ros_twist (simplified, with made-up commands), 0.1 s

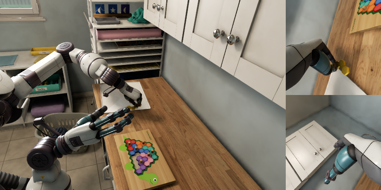R 666 -255 411, 78 60 19, 49 -77 42, 119, tips 21 -14 152, 30 130 154, 6 130 155. L 821 230 95, 29 37 -88, -86 51 -6, 0, tips 21 -43 153, 24 -71 155, 9 -56 78. Camera 653 -773 803, 17 83 -53, 98 -17 5

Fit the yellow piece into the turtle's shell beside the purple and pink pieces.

right_twist: {linear: {x: 0.000, y: -0.001, z: 0.000}, angular: {x: 0.00, y: 0.00, z: 0.00}}
right_gripper: {position: 0.119}
right_thumb: {thumb_x: 0.000, thumb_y: 0.000, thumb_z: 0.000}
right_index: {index_x: 0.000, index_y: 0.000, index_z: 0.000}
right_middle: {middle_x: 0.000, middle_y: 0.000, middle_z: 0.000}
left_twist: {linear: {x: -0.040, y: -0.235, z: 0.005}, angular: {x: 0.02, y: 0.00, z: -1.25}}
left_gripper: {position: 0.000}
left_thumb: {thumb_x: 0.000, thumb_y: 0.000, thumb_z: 0.000}
left_index: {index_x: 0.000, index_y: 0.000, index_z: 0.000}
left_middle: {middle_x: 0.000, middle_y: 0.000, middle_z: 0.000}
